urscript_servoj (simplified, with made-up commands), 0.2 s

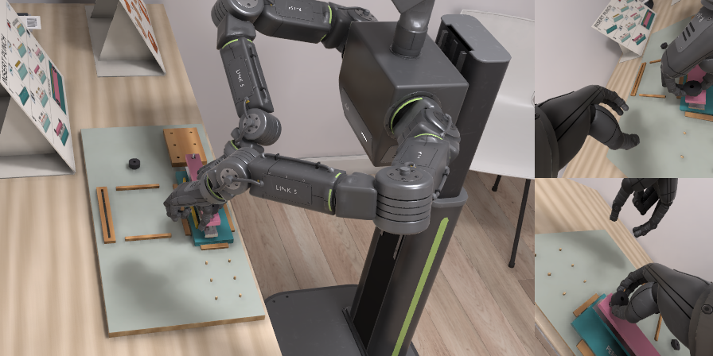R joints 106 3 -116 105 59 -64 101, 464 102 114, 0 0 -100, 97 25 0, 20, tips 12 23 104, 20 56 105, 5 56 105, -9 35 47, -18 35 43. L joints 116 56 -123 107 96 -39 8, 537 200 173, 0 0 -100, -76 65 0, 42, tips 12 -12 104, 20 -67 105, 5 -67 105, -9 -34 55, -18 -32 50. Torso joints 689. Base. Camera 827 1305 1208, -29 -73 -62, -96 26 14
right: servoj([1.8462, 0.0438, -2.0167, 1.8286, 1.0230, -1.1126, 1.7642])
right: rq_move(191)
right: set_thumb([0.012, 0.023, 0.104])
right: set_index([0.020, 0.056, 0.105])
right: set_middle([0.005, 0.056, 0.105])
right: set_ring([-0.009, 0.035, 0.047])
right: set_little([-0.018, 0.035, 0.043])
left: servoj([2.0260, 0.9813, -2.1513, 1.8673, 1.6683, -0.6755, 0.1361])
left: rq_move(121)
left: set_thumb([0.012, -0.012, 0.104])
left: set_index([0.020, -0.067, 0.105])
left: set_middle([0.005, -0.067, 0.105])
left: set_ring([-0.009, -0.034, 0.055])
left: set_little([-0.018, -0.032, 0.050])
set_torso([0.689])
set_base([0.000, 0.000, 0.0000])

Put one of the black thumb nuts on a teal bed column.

right: servoj([1.8421, 0.0429, -2.0192, 1.8330, 1.0160, -1.1148, 1.7712])
right: rq_move(237)
right: set_thumb([0.014, 0.040, 0.099])
right: set_index([0.018, 0.046, 0.103])
right: set_middle([0.005, 0.048, 0.102])
right: set_little([-0.018, 0.034, 0.043])
left: rq_move(120)
left: set_index([0.020, -0.066, 0.105])
left: set_middle([0.005, -0.066, 0.105])
